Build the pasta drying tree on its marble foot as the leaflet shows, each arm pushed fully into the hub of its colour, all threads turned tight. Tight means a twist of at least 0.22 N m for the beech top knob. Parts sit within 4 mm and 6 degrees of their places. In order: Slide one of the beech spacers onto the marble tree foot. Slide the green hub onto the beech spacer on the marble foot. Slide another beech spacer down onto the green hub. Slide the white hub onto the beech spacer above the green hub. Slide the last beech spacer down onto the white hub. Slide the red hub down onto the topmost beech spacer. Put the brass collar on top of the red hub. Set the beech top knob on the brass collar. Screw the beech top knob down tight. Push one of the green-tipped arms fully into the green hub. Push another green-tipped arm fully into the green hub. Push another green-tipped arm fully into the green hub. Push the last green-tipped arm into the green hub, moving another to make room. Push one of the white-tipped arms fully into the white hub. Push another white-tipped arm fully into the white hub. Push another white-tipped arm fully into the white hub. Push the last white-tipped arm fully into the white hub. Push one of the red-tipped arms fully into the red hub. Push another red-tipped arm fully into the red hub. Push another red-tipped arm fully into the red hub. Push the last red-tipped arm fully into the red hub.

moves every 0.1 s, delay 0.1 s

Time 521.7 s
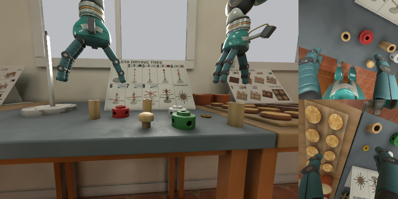C505 R572490338500600501408501461126t500425646i512574647m488574647e609421274 L461491324500600500592500539126t500575645i512426647m488426647e408446273 E477505

hold
R500497500 L500497500
R500491500e497488497 L500490500e501496500
R501483499501500500500e496477496 L500482499501500500500e502490499
R500476499e498473495 L500476499e503482497
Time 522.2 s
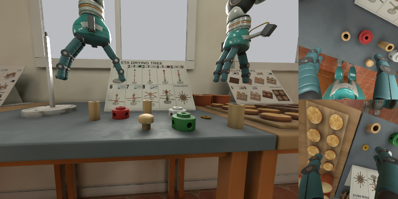C505 R572490338500600501408501461126t500425646i512574647m488574647e609421274 L461489323500600500592500539126t500575645i512426647m488426647e408447272 E477505

R500472499501500501500e498473496 L501472499501500501500e505478496
R501472500e499474496 L501471499e506476495
R501475500e501477498 L500475500e506477494
R500479499e502478499 L500479500e506478494
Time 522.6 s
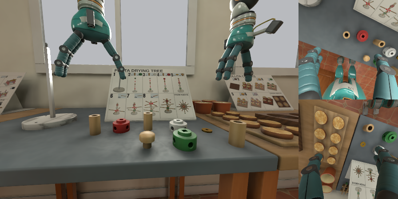C505 R573488336500600503408501461126t500425646i512574647m488574647e608420270 L462488321499600502592500539126t500575645i512426647m488426647e411449269 E477505

R500479499501500500500e502478498 L500478500501500500500e506477492
R501480500e502478498 L500479499e507477491
R501480500e500477499 L500480499e509477490
R501480500e496475498 L500481500e512478489
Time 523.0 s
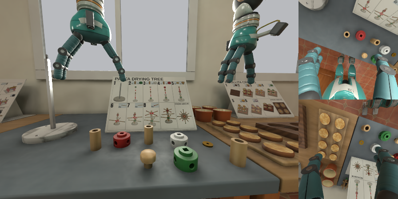C505 R573491335500600503408501461126t500425646i512574647m488574647e609423268 L463490320499600503592500539126t500575645i512426647m488426647e414451265 E477505

R500484500e491474498 L500486501499500500500e514481489
R499491501499500500500e485475500 L500493501e516486489
R499500502498500499500e484483504 L499502502498500499500e512495493
R499505502e489493504 L498506502
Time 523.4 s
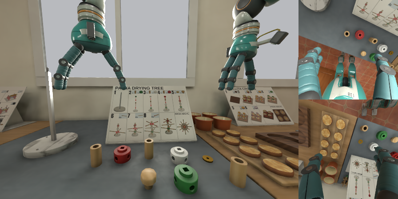C505 R573497334500600502408501461126t500425646i512574647m488574647e606424267 L463497320499600502592500539126t500575645i512426647m488426647e421455259 E477505

L499507502
hold
L501494499
hold
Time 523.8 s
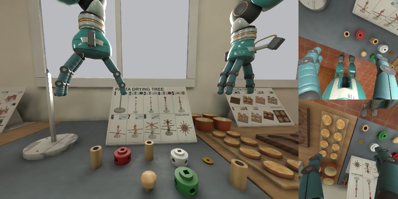C505 R573499335501600501408501461126t500425646i512574647m488574647e603422268 L463500320500600500592500539126t500575645i512426647m488426647e422456259 E477505

E509508
E530526
E552544
E560550
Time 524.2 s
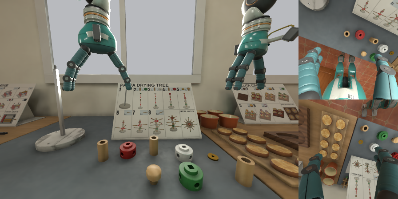C509 R580498329501600501406501467126t500425646i512574647m488574647e605421261 L469498322500600500594500533126t500575645i512426647m488426647e424454264 E481509

E546538
hold
hold
hold
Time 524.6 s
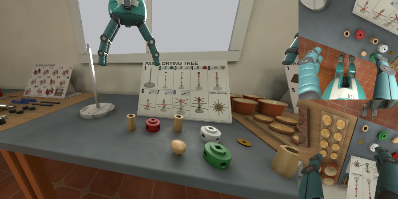C518 R597495312501600501401501485126t500425646i512574647m488574647e609418240 L487495326500600500599500515126t500575645i512426647m488426647e432451277 E492518

hold
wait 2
L495502493499500500500
L489507484499500499500
L483516476499500499500
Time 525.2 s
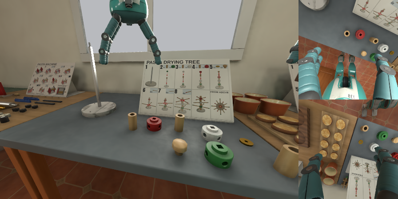C518 R598494311501600501401501486126t500425646i512574647m488574647e609418239 L487495325500600500599500514126t500575645i512426647m488426647e431451277 E492518

L479523470499500499500
L478524466
L480521466500500500500
L483515471500500501500
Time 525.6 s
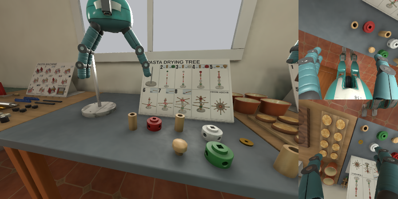C518 R598494311501600501401501486126t500425646i512574647m488574647e610418239 L478504312501600499599499514126t500575645i512426647m488426647e415455274 E492518

L488509479500500501500
L494504489
L498501497
hold
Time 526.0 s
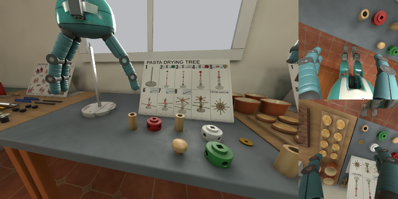C518 R598494311501600501401501486126t500425646i512574647m488574647e610418239 L473509303501600500599499514126t500575645i512426647m488426647e406457270 E492518

hold
B500501500
B501503500
B503506499
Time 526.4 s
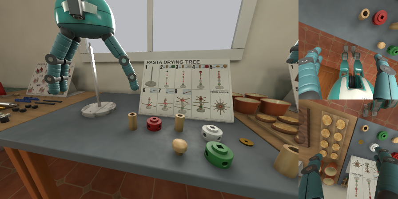C518 R598494311501600501401501486126t500425646i512574647m488574647e609418239 L473509303500600500599500514126t500575645i512426647m488426647e406457270 E492518

L499500500 B505509499
B506512499
B507515498
B509518498
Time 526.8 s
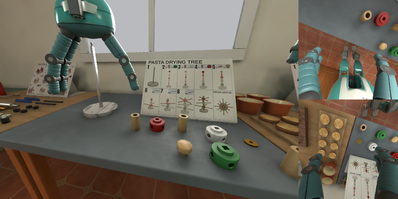C518 R598494311501600501401501486126t500425646i512574647m488574647e609418239 L473509303500600500599500514126t500575645i512426647m488426647e406457270 E492518

B510520498
B511523497
B512525497
B513528497
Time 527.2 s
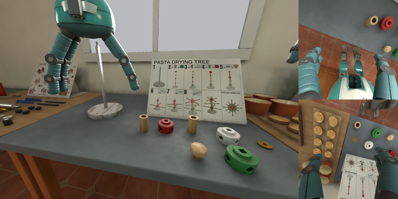C518 R598494311501600501401501486126t500425646i512574647m488574647e609418239 L473509303500600500599500514126t500575645i512426647m488426647e406457270 E492518

B515530497
B516531497
R500500501 B516533496
B516535496
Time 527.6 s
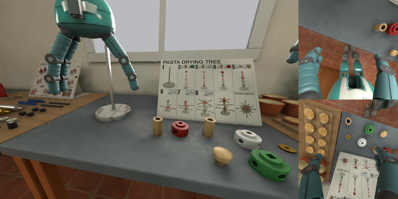C518 R598494311501600501401501486126t500425646i512574647m488574647e608418240 L473509303500600500599500514126t500575645i512426647m488426647e404457271 E492518

B517536496
B518537496
B519538496
B519538496
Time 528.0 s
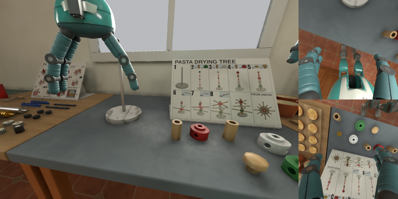C518 R598494311501600501401501486126t500425646i512574647m488574647e610418239 L473509303500600500599500514126t500575645i512426647m488426647e406457270 E492518

B519538496
B519538495
B518538495
B518538496
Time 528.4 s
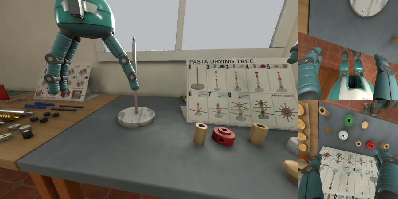C518 R598494311501600501401501486126t500425646i512574647m488574647e610418239 L473509303500600500599500514126t500575645i512426647m488426647e406457270 E492518

B518537496
B518537496
B517535496
B517534496
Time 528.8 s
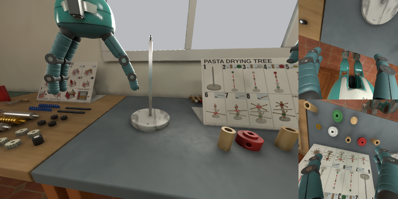C518 R598494311501600501401501486126t500425646i512574647m488574647e610418239 L473509303500600500599500514126t500575645i512426647m488426647e406457270 E492518

B516532497
B515530497
B514528497
B512526497
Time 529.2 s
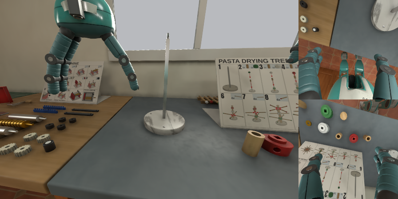C518 R598494311501600501401501486126t500425646i512574647m488574647e610418239 L473509303500600500599500514126t500575645i512426647m488426647e406457270 E492518

B511524497
B510522497
B509519498
B508516499
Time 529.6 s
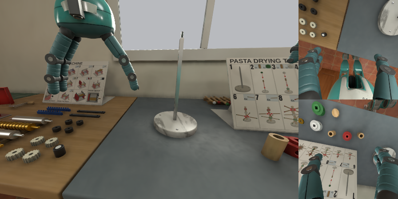C518 R598494311501600501401501486126t500425646i512574647m488574647e610418239 L473509303501600500599500514126t500575645i512426647m488426647e406457270 E492518

B507513499
B505510499
B503507499
B502504499
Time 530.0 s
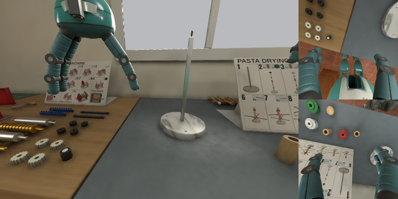C518 R598494311501600501401501486126t500425646i512574647m488574647e610418239 L473509303501600500599500514126t500575645i512426647m488426647e406457270 E492518

hold
hold
hold
hold
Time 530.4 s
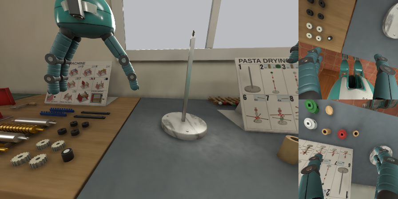C518 R598494311501600501401501486126t500425646i512574647m488574647e610418239 L473509303500600500599500514126t500575645i512426647m488426647e406457270 E492518

hold
R503498499504495507500t500507500i500494500m500494500e524515489
R510500498508488514500t500512500i500488500m500488500
R525513496508482518500t500511500i500489500m500489500
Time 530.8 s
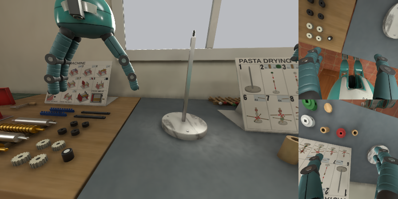C518 R599494311493600505402495480123t500429646i512570647m488570647e614420237 L473509303501600500599499514126t500575645i512426647m488426647e406457270 E492518

R535529494507477518500t500509499i500490499m500490499e541546485
R537537493507477515500t500507500i500489500m500489500e523529489
R537535491507481510500t500506500i500489500m500489500e511515492
R539535487509484507500t500506500i500488500m500488500
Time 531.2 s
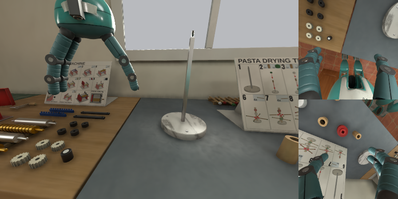C518 R613506308467594509417476449097t500441646i512555647m488555647e631438230 L473509303500600500599500514126t500575645i512426647m488426647e406457270 E492518

R541536485513484504500t500506500i500489500m500489500
R541534482517485500500t500507500i500489500m500489500
R537533481518486498500t500508500i500495500m500495500
R525526486516489497500t500509500i500496500m500496500
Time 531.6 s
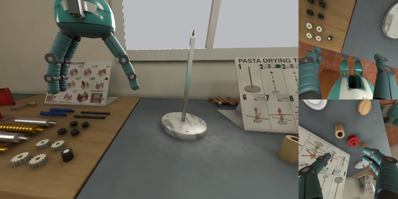C518 R631521302459589520433486427076t500449646i512542647m488542647e632439226 L473509303500600500599500514126t500575645i512426647m488426647e406457270 E492518

R513520491512493497500t500509500
R505512496506496498500t500501500i500496500m500496500
R502506499503498499500t500512498i500487498m500487498
R500502500501499499500t500502500i500498500m500498500
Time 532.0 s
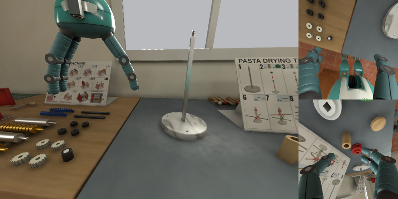C518 R636528299459587529440499420065t500457646i512538647m488538647e633439224 L473509303500600500599500514126t500575645i512426647m488426647e406457270 E492518

Rt500514498i500493499m500493499
Rt500498501i500506501m500506501
Rt500497500
hold
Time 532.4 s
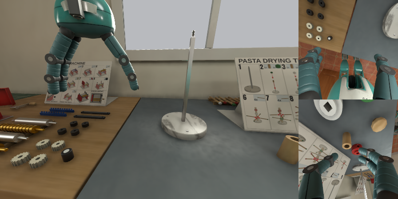C518 R636529299460587530441500420053t500464645i512535647m488535647e633439224 L473509303500600500599500514126t500575645i512426647m488426647e406457270 E492518

hold
hold
hold
R499511502t500504500i500496500m500496500
R497522505t500512500i500488500m500488500
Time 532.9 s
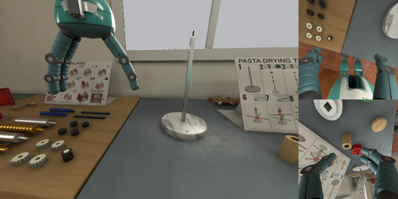C518 R636529299460587530441500420061t500460645i512538647m488538647e633439224 L473509303500600500599500514126t500575645i512426647m488426647e406457270 E492518

R496526506t500512500i500488500m500488500
R496523506t500512500i500487499m500487499
R497519504t500512500i500487499m500487499
R497515503t500502499i500497499m500497499
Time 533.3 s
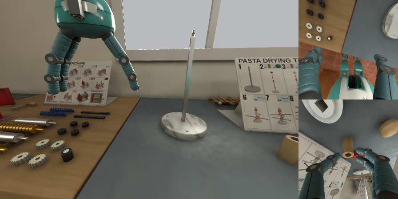C518 R634540301460587529441499419034t500474645i512525647m488525647e636445227 L473509303500600500599500514126t500575645i512426647m488426647e406457270 E492518

R497511502t500509497i500492498m500492498
R498508501t500517494i500488496m500487496
Rt500522491i500483494m500482494
R499503500i500486495m500482494
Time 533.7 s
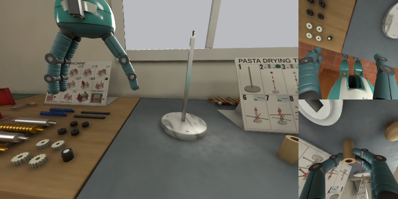C518 R634544302460587530441500420021t500481644i512517645m488520646e637449229 L473509303500600500599500514126t500575645i512426647m488426647e406457270 E492518

Ri500486495m500481494
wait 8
E492494
E468475
E440452
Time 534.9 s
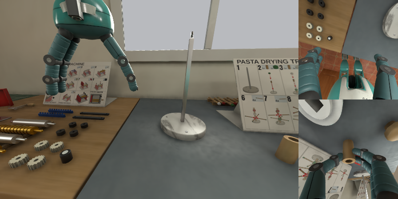C517 R632544305459587529442500418021t500481644i512517645m488520646e637449231 L471509302500600500599500516126t500575645i512426647m488426647e405457268 E491517

E421437
E423438
E446457
hold
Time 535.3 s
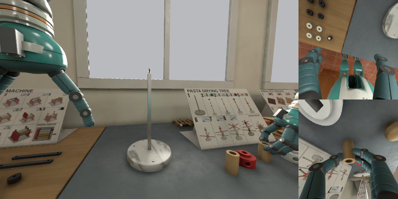C503 R602549343453587515470500405021t500481644i512517645m488520646e629455274 L450514291500600500589500545126t500575645i512426647m488426647e397463238 E473503

hold
hold
hold
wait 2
R501495499
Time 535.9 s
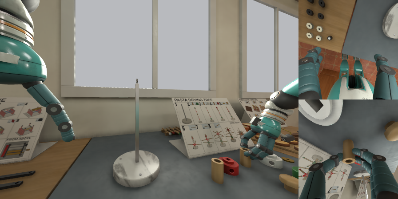C500 R595550349452587512476500403021t500481644i512517645m488520646e626456282 L446515288500600500586500551126t500575645i512426647m488426647e397464232 E469500

R504487498
R507476499t500516494i500488496m500483494
R506468499t500512496i500492497m500486495
R491461501497499502500
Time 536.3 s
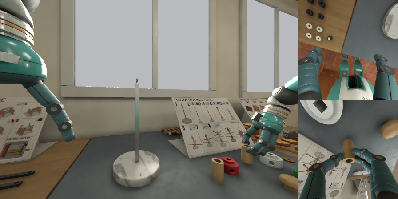C500 R597545348452587512476500403020t500481644i512517645m488520646e626451280 L446515288500600500586500551126t500575645i512426647m488426647e397464232 E469500

R474456504494498503500
R463458506493498503500
R456462505494499502500
R453463504495499502500
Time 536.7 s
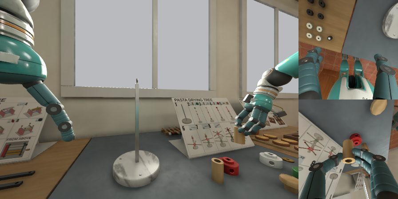C500 R587526350449586505478493403021t500480644i512516645m488520646e624447279 L446515288500600500586500551126t500575645i512426647m488426647e397464232 E469500

R452464504495499502500
R452465503496499502500
R452466502497499502500
R451465501498500502500
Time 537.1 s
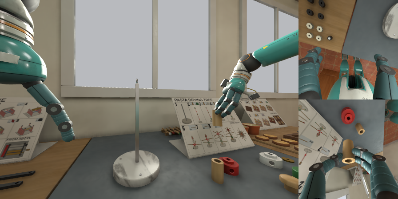C500 R569512351447585499479486403021t500480644i512516645m488520646e624452283 L446515288500600500586500551126t500575645i512426647m488426647e397464232 E469500

R451465501498500501500
R451465500e479532536 Le500500500
R451465499
R451465498501501500500
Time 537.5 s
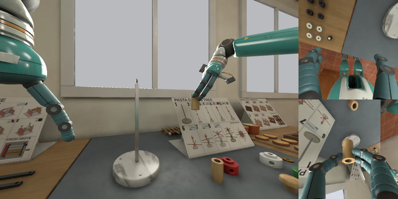C500 R545495351446584496480482404021t500480644i512516645m488520646e619468296 L446515288500600500586500551126t500575645i512426647m488426647e397464232 E469500

R450466497
R450465496502501500500
R451465495503501499500
R451466494504501498500
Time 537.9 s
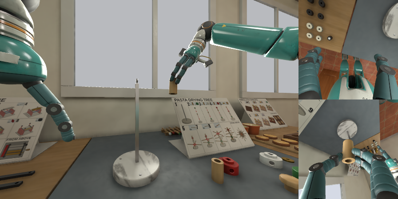C500 R523479350446584498479484404021t500480644i512516645m488520646e603470310 L446515288500600500586500551126t500575645i512426647m488426647e397464232 E469500

R451467493505501498500
R450468492506502498500
R451472491506503498500
R462484492506502499500t500515495m500485495
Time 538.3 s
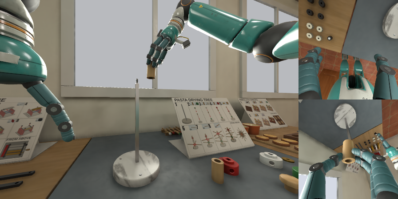C500 R501465347449586505476491403021t500480644i512516645m488520646e582462318 L446515288500600500586500551126t500575645i512426647m488426647e397464232 E469500

R476497494505501499500t500513495i500493498m500486495
R488503497
R495501499
R498500500
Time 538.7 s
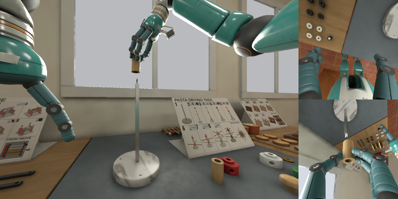C500 R489461345451586512474498404021t500480644i512517645m488520646e572459319 L446515288500600500586500551126t500575645i512426647m488426647e397464232 E469500

hold
hold
hold
hold
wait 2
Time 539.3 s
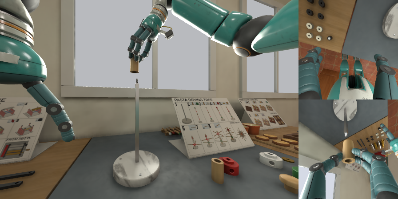C500 R488461345451586512474498403021t500480644i512516645m488520646e571459319 L446515288500600500586500551126t500575645i512426647m488426647e397464232 E469500

R503507501501499499500
R505514502501499498500
R505519502500499498500
R503522502500499499500
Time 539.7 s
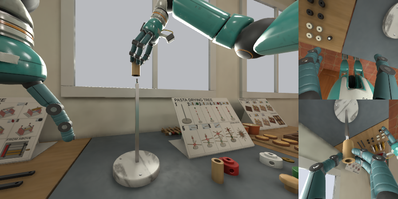C500 R490465345452587512475500403021t500480644i512517645m488520646e573460319 L446515288501600500586500551126t500575645i512426647m488426647e397464232 E469500

R501525501
R500529500
R500539500
R500548500
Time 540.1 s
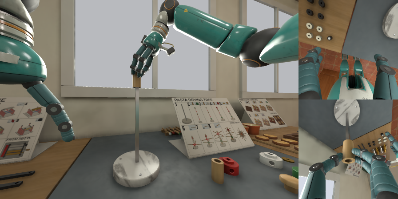C500 R490478346453587512476500403021t500480644i512517645m488520646e577466320 L446515288501600500586500551126t500575645i512426647m488426647e397464232 E469500

R500551499
R500552500
R500552500
R500552499
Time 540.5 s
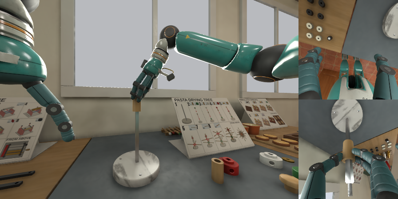C500 R490500346453587512475500403021t500480644i512517645m488520646e583476320 L446515288501600500586500551126t500575645i512426647m488426647e397464232 E469500

R500552499
R500552500
R500552500
R501551499
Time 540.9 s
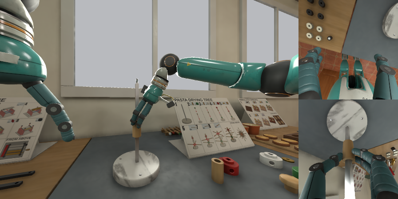C500 R490524346453587512476500403021t500480644i512516645m488520646e587487318 L446515288501600500586500551126t500575645i512426647m488426647e397464232 E469500

R500545499500500501500
R500538500
R500527500t500514495i500492498m500485495
R500517499i500493498m500486495
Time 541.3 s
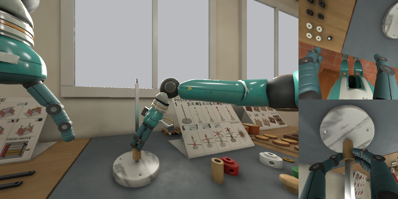C500 R490543346453587512476500403021t500480644i512516645m488520646e589497316 L446515288500600500586500551126t500575645i512426647m488426647e397464232 E469500

R500507499
hold
Rt500516494i500491497m500484494
Rt500518493i500489496m500482493
Rt500514495i500491497m500486495
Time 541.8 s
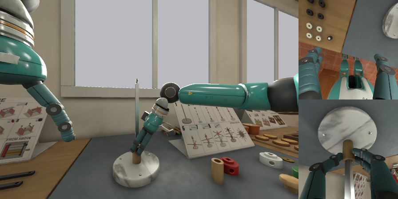C500 R490545346452587512476500403021t500480644i512516645m488520646e589499316 L446516288501600500586500551126t500575645i512426647m488426647e397464232 E469500

R500502500t500505499i500497499m500495499
Rt500499500i500501500m500501500
Rt500498500i500503500m500502500
Rt500497500i500504500m500503500
Rt500496500i500505500m500504500
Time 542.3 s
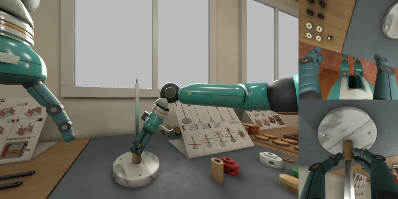C500 R490545346452587512476500403024t500478645i512517645m488521646e589499316 L446516288501600500586500551126t500575645i512426647m488426647e397464232 E469500

Rt500488500i500513501m500511500
Rt500490500i500512501
hold
Ri500505500
